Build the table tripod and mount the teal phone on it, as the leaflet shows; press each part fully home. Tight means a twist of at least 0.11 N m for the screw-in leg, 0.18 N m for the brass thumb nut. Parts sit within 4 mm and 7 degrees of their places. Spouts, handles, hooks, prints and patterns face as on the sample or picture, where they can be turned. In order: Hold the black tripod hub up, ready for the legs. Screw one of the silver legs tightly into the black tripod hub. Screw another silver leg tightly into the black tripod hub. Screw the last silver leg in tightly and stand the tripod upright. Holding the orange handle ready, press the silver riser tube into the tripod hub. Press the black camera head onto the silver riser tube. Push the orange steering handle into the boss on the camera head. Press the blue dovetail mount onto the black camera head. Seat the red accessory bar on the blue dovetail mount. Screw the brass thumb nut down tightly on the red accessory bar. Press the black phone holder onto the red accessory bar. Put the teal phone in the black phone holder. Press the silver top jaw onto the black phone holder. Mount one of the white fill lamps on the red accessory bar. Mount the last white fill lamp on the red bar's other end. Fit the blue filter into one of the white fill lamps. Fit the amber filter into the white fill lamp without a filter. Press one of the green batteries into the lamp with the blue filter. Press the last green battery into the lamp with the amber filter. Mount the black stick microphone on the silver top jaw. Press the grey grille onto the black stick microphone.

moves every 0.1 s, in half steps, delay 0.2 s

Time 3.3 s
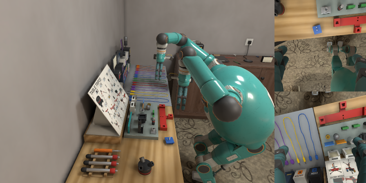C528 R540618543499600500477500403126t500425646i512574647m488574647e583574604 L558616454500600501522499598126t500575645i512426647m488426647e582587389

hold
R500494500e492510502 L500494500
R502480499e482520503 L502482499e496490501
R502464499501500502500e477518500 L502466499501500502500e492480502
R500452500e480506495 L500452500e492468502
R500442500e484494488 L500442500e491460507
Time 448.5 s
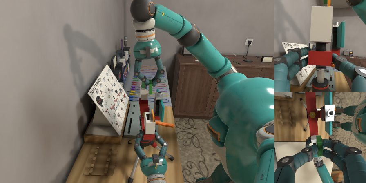C528 R514566398514599501599486505004t500489644i512511645m488510646e554536449 L514616386489466594599499512035t500527645i512474646m488475646e555587286

R494508471e506516455
R494510473499500498500e516512446
R494518471500500500500e518510453
R495538468e507506479
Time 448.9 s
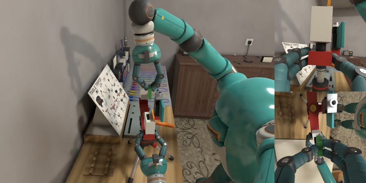C528 R513567392514599501599486505004t500489644i512511645m488510646e555539440 L514616386489467594599499512035t500527645i512474646m488475646e555587286

R495554476e499500504
R497548490e497492519
R499528498498500501500e499490519
R500512500
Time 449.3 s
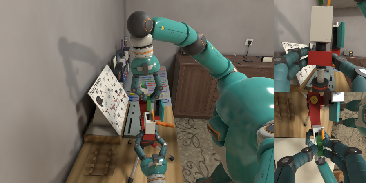C528 R513576386514599501599486505004t500489644i512511645m488510646e556541434 L514616386488466594599499512035t500527645i512474646m488475646e555586287

hold
hold
hold
R501508502501498504500
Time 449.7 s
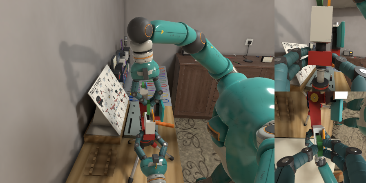C528 R513578386514599500599486506004t500489644i512511645m488510646e556539436 L514616386488467594599499512035t500527645i512474646m488475646e555587286

R502516501502496508500t500530481m500473485
R504516501502496508500
R502514501500496506500
R500514500
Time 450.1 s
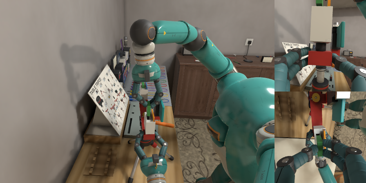C528 R513580386510599502599490507004t500489644i512511645m488510646e557537438 L514616386489467594599499512035t500527645i512474646m488475646e555587286

R500512500
R500512500
R499510502
hold
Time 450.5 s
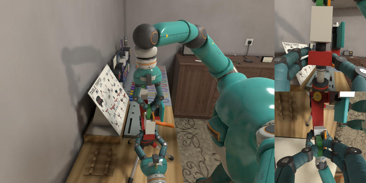C528 R513583386508600501599492509004t500489644i512511645m488510646e558535440 L514616386488467594599499512035t500527645i512474646m488475646e555587286

hold
R500502500
hold
hold
hold
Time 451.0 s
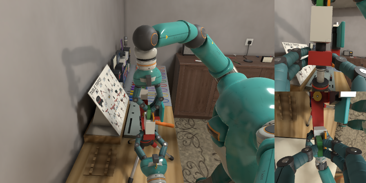C528 R513584386508600501599492509004t500489644i512511645m488510646e558535441 L514616386488467594599499512035t500527645i512474646m488475646e555587286

R498512501 L497502505
R498522501502500499500
R499524502
R499522502 L498500507
R499520502 L498496507
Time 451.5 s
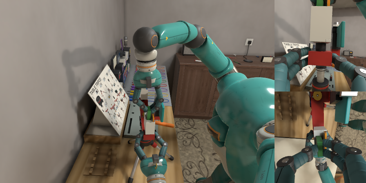C528 R513585386508600502599492509004t500489644i512511645m488510646e557536441 L514616386488467594599499512035t500527645i512474646m488475646e555587286

R499518502
R499514502
L498496507
hold
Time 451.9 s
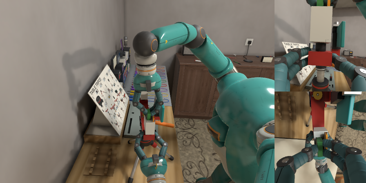C528 R513588386508600502599492509004t500489644i512510645m488510646e557536441 L514616386488467594599499512035t500527645i512474646m488475646e555587286

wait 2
R501504502 L498498507
R501498502 L498500507
hold
Rt500523488i500481491m500479490
Rt500508496i500493497m500493497
Rt500499500i500501500m500501500
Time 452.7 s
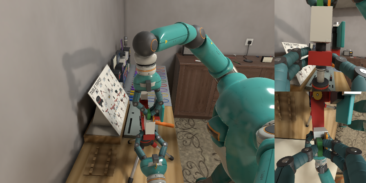C528 R513588386508600502599492509004t500489644i512510645m488510646e557536441 L514616386489466594599499512035t500527645i512474646m488475646e555587286

Rt500498500i500502500m500502500
R498500501t500498500i500503500m500503500
hold
hold
hold
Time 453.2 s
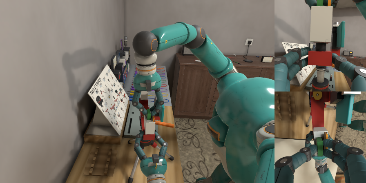C528 R513587386508600502599492509010t500485644i512513646m488512646e557536441 L514616386488467594599499512035t500527645i512474646m488475646e555587286

Rt500501500m500502500
R498490501i500502500
R496478501499502504500
R489474499498500509500i500501500
R484478501498500509500t500498500m500502500
R483494499498500509500t500497501i500501501m500502501
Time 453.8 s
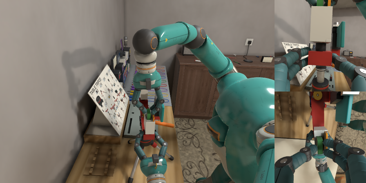C528 R513585386507600502599493508011t500486644i512515646m488514646e558536441 L514616386489466594599499512035t500527645i512474646m488475646e555587286

R485510500498500509500t500497501m500502501
R492520500t500498501i500502501e496498514
R498522501m500501500e492502515
R501522502t500499500e493504510 L497500505
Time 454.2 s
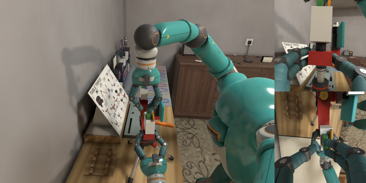C528 R510584385500600501600500508015t500484645i512516646m488516646e558535441 L514616386489466594599499512035t500527645i512474646m488475646e555587287

R501522502m500502501 L497496505
R499520502m500503501
R499516502i500503501 L498494507
R499516502i500504502m500504502
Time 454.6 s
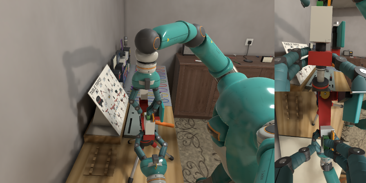C528 R510586385500600500600500508015t500482645i512515646m488515646e557535443 L514617386488467594599499512035t500527645i512474646m488475646e555587286

Rm500505502
Ri500506503m500506503
hold
Ri500507503m500507503
Ri500507503
Rm500507503
Ri500507504m500507503
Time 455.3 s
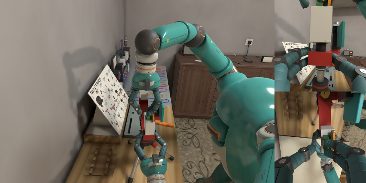C528 R510587385500600500600500508015t500482645i512515645m488515646e557535443 L514617386488467594599499512035t500527645i512474646m488475646e555587286

Ri500507504m500508503
R497506503i500508504 L498496507
R495498504 L498500507
R496488501m500506502
R498480501i500505501m500502500
R499482502i500499499m500496499
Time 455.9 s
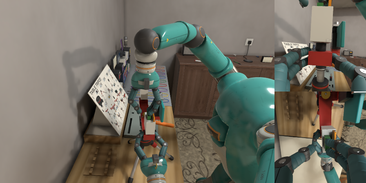C528 R509586385500600501600500508020t500482645i512518648m488520648e557536442 L514617386489467594599499512035t500527645i512474646m488475646e555587287

Ri500495497m500495498
hold
R500500500m500497499
hold
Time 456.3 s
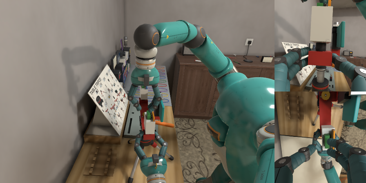C528 R509583385500600501600500508021t500482645i512521648m488520648e557536441 L514616386488467594599499512035t500527645i512474646m488475646e555587287

Ri500499500
R505502503
R516504504501500502500
R520508505
R516514504
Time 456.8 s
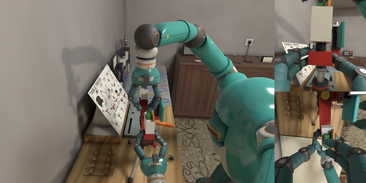C528 R509583385500600501600500508018t500482645i512517647m488517647e557535442 L514616386488466594599499512035t500527645i512474646m488475646e555587287

R509520504e495498518
R505518503e490504517
R501514502e491506511 L497500505
R500512500 L499498504
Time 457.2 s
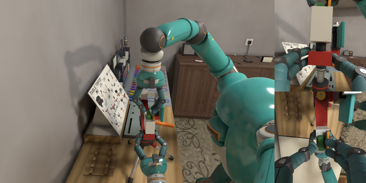C528 R513586386499600501600501508018t500482645i512517647m488517647e558532445 L514616386488467594599499512035t500527645i512474646m488475646e555587287

R499512502 L497496505
R499510502
Rm500502501
Ri500502501
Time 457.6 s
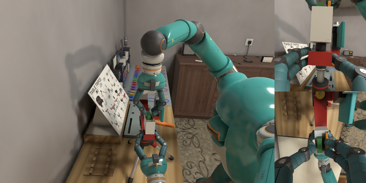C528 R513587386499600501600501508016t500482645i512516646m488516646e557533447 L514616386488467594599499512035t500527645i512474646m488475646e555586287

Rm500503501
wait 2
R496504501i500503502m500504502 L497498505
R494496502 L499500504
R496486501 L499502504
R498478501
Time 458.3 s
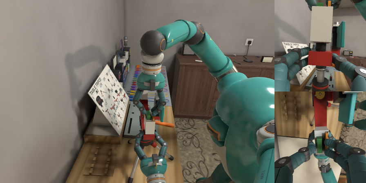C528 R513587386499600501600501508017t500482645i512517647m488517646e557533447 L514616386489467594599499512035t500527645i512474646m488475646e555587287

R500482500i500499499m500499499
Rm500498499
hold
hold
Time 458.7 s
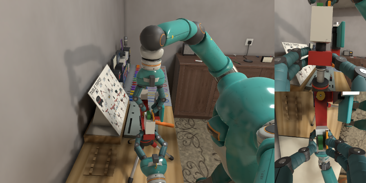C528 R513584386499600501600501508018t500482645i512517647m488518647e558533446 L514616386488467594599499512035t500527645i512474646m488475646e555587287

R501478504t500494500i500505500m500505500
R508458512
R523448537
R537450564e508470581
R545462585499502498500e497482613
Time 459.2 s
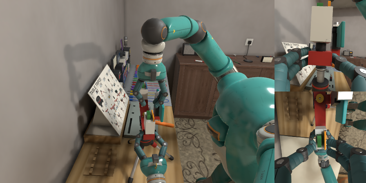C528 R514578388499600501600501508026t500478645i512521647m488521647e559532446 L514616386489466594599499512035t500527645i512474646m488475646e555587287

R544480598e499490623
R540496603499502498500e505498621
R534504607499504498500e507508619
R528514606499504496500
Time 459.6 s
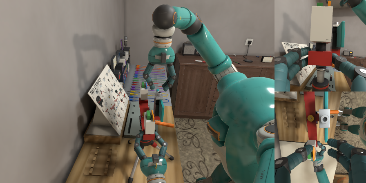C528 R524571406499600500600501507029t500476645i512522647m488522647e560527467 L514616386489466594599499512035t500527645i512474646m488475646e555587287

R522522606501504496500
R515530606501504498500
R511536605501504498500
R504546603501504496500
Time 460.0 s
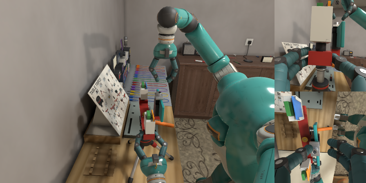C528 R530575429501600500600499504029t500476645i512522647m488522647e563529492 L514616386488467594599499512035t500527645i512474646m488475646e555587287

R501552598501504496500e531534579
R496560595499504498500
R494564589499504498500
R490572582
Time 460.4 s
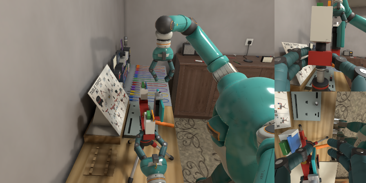C528 R530585450502600500600498501029t500476645i512522647m488522647e569536511 L514616386488466594599499512035t500527645i512474646m488475646e555587287

R488580574501504498500
R488588568501504498500
R488592560501504498500e514536534
R488596551499504498500e510532526
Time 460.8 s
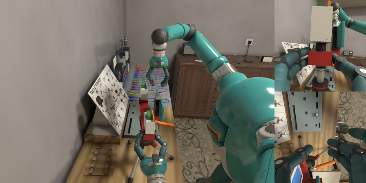C528 R528601467504600499600496498029t500476645i512522647m488522647e574546524 L514616386488467594599499512035t500527645i512474646m488475646e555587287

R488602545499504498500
R492604538500504500500
R494606529500504500500
R496608522
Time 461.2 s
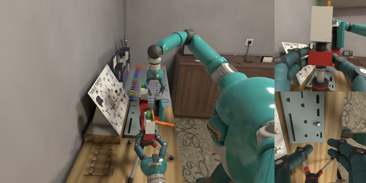C528 R526622478506600499600494496029t500476645i512522647m488522647e576554530 L514616386488467594599499512035t500527645i512474646m488475646e555587287

R498610515499502498500e479528500
R501606510
R504598505500502500500
R505584503
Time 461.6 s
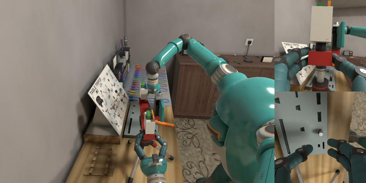C528 R525646482507600499600493494029t500476645i512522647m488522647e573561532 L514616386488467594599499512035t500527645i512474646m488475646e555587287

R504568501
R502550501
R502540501
R502534501
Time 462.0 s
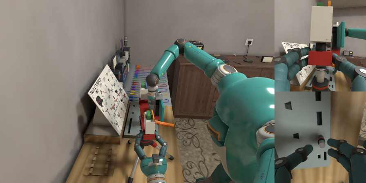C528 R526663483507600499600493493029t500476645i512522647m488522647e568568532 L514616386488467594599499512035t500527645i512474646m488475646e555587287

R501530502e490506494
R500518500
hold
R500502500
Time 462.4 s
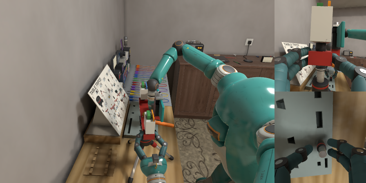C528 R527669483506600499600493493029t500476645i512522647m488522647e566571531 L514616386488467594599499512035t500527645i512474646m488475646e555587287

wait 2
R501500502
R501502502
R501502502
Rt500504500i500495500m500495500
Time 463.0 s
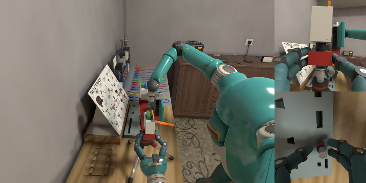C528 R527670483506600499600494493029t500476645i512522647m488522647e565571530 L514616386488467594599499512035t500527645i512474646m488475646e555587287

Rm500494500
Rt500504500i500495500
Rt500504500i500495500m500494500
Rt500504500i500495500m500494500
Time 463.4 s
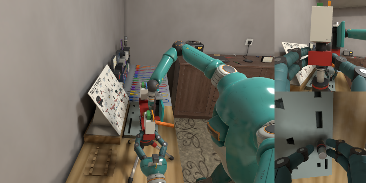C528 R527670483506600499600494493022t500480645i512519647m488518647e565571530 L514616386488467594599499512035t500527645i512474646m488475646e555587287

Rt500504500i500495500m500494500
Rt500504501i500494500m500494500
Rt500499500i500494500m500499499
Rt500499500i500494500
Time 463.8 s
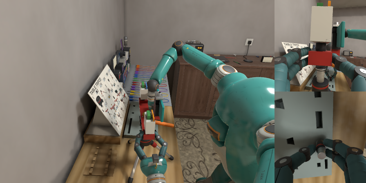C528 R527670483506600499600494493013t500483645i512513647m488513647e565571531 L514616386488467594599499512035t500527645i512474646m488475646e555587287

Rt500508497i500495498m500493497
Rt500522490i500487493m500483493
Rt500529485i500483490m500479490
R500498500t500526486i500483491m500479491
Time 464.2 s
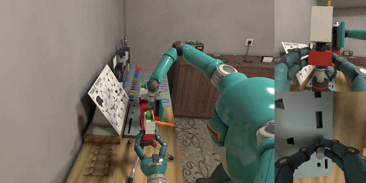C528 R527670483506600499600494493010t500484646i512510647m488512646e565571531 L514616386488467594599499512035t500527645i512474646m488475646e555587287

R500480500t500525487
R500456500
R504430493m500478490
R512410484
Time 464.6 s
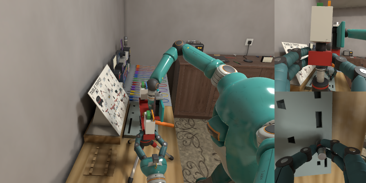C528 R527667483506600499600494493007t500486645i512509646m488512647e566570531 L514616386488466594599499512035t500527645i512474646m488475646e555587287

R521402471500498500500
R526402459t500525487i500482491m500476489e519458495
R528404451502498499500t500528484i500479489m500474486e509458487
R527406447501496498500t500530481i500477487m500471484e503458482
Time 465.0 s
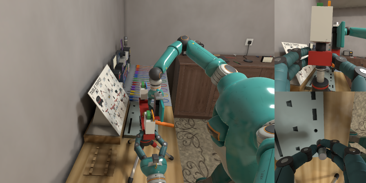C528 R530648478506600499600494494006t500487644i512509646m488512647e572564533 L514616386488467594599499512035t500527645i512474646m488475646e555587287

R522410446499494498500t500532480i500476486m500470483e498460478
R519410443e494458473
R516410439500496500500t500529483i500477488m500471485
R514410438t500524487i500482491m500476488
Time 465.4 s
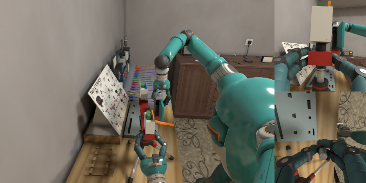C528 R536627467506600500600494497005t500488644i512509646m488512647e573555529 L514616386488467594599499512035t500527645i512474646m488475646e555587287

R509410437500496500500t500522489i500483492m500477489
R503412437500496500500
R498412434501496498500e482452443
R492412436501496498500e484452436
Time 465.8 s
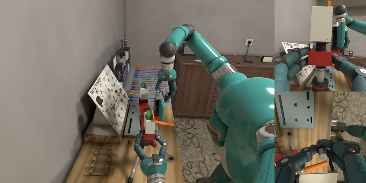C528 R539608453505600500600495499006t500487644i512509646m488512647e571546521 L514616387488466594599499512035t500527645i512474646m488475646e555587287

R488412435500496500500
R483414434500496500500
R477416434500496500500
R471418433500496500500
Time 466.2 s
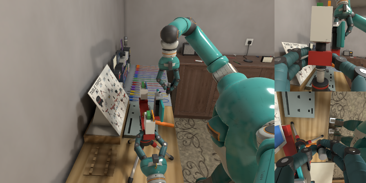C528 R537589439506600501600494502006t500487644i512509646m488512647e567536508 L514616386488466594599499512035t500527645i512474646m488475646e555587287

R463420434t500526486i500481490m500474487
R459430437500498500500t500524487i500482491m500476488
R458452445500498500500t500527485i500480490m500473486e486486421
R461478457t500530482i500477488m500471484
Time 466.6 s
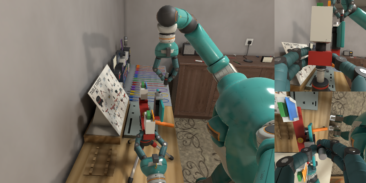C528 R531571424506600501600494504006t500487644i512509646m488512647e562530491 L514616387488467594599499512035t500527645i512474646m488475646e555587287

R476506475i500478488
R490524493t500524487i500482491m500475487
R499520502t500522489i500484492m500477489
hold
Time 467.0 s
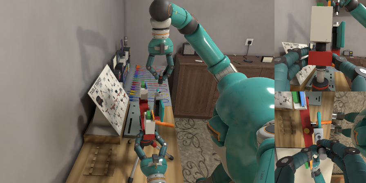C528 R525568416506600502600493505005t500487644i512508646m488512647e559529478 L514616386488466594599499512035t500527645i512474646m488475646e555587287

hold
R498500501
R498502501
R498514501
R498526501499500498500
